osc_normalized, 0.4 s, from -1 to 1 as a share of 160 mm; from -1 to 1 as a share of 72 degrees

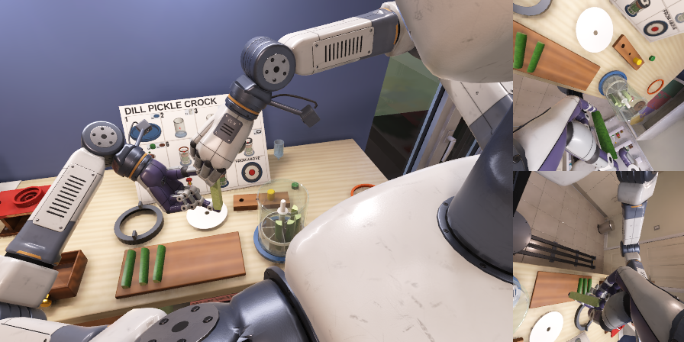R 415 120 281, 44 16 -88, -62 76 -18, 13, tips 15 27 124, 15 66 126, 6 44 74, -10 40 66, -21 39 59. L 425 133 233, -53 -85 0, -1 0 100, 67, tips 15 9 124, 15 -102 125, 6 -45 62, -10 -43 56, -22 -42 50. Base. Camera 2 203 621, 72 -29 -63, -39 -92 -2

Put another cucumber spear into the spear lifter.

[0.000, 0.000, 0.000, 0.000, 0.000, 0.000, 0.90, -0.001, 0.038, 0.000, 0.001, -0.034, 0.000, 0.000, 0.000, 0.000, 0.000, 0.000, 0.000, 0.000, 0.000, 0.000, 0.000, 0.000, 0.000, 0.000, 0.000, 0.000, -0.08, 0.000, 0.000, 0.000, 0.000, 0.000, 0.000, 0.000, 0.000, 0.000, 0.000, 0.000, 0.000, 0.000, 0.000, 0.000, 0.000, 0.000, 0.000]
